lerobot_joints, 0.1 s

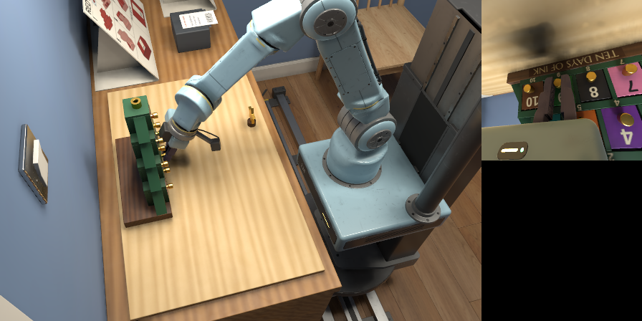R joints -6 21 -15 120 31 17 -40, 561 -47 865, 47 -1 -88, 4 100 2, 11. Torso joints 381. Camera 552 618 1678, -16 -59 -79, -97 25 0
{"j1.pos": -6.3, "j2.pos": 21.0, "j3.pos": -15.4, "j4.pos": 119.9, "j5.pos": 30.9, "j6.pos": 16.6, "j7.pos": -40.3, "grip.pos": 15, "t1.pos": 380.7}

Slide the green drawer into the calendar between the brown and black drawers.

{"j1.pos": -6.1, "j2.pos": 21.3, "j3.pos": -15.3, "j4.pos": 119.4, "j5.pos": 30.9, "j6.pos": 16.7, "j7.pos": -40.4, "grip.pos": 0, "t1.pos": 380.8}
